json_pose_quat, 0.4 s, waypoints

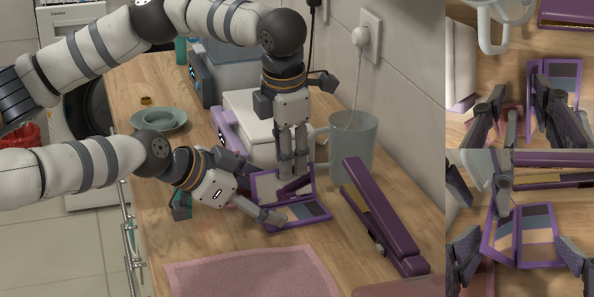R 500 309 30, 45 70 -56, 76 -62 -17, 93. L 502 370 73, -5 18 -98, 77 -62 -15, 36. Camera 985 -565 641, -48 75 -46, 85 53 -3
{"right": {"position": [0.500, 0.309, 0.030], "rotation": [0.265, -0.814, -0.344, -0.385], "gripper": 0.093}, "left": {"position": [0.502, 0.370, 0.073], "rotation": [0.093, -0.901, -0.424, -0.016], "gripper": 0.036}}

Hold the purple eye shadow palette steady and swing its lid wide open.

{"right": {"position": [0.499, 0.309, 0.027], "rotation": [0.269, -0.817, -0.341, -0.380], "gripper": 0.092}, "left": {"position": [0.496, 0.376, 0.072], "rotation": [0.094, -0.901, -0.424, -0.014]}}
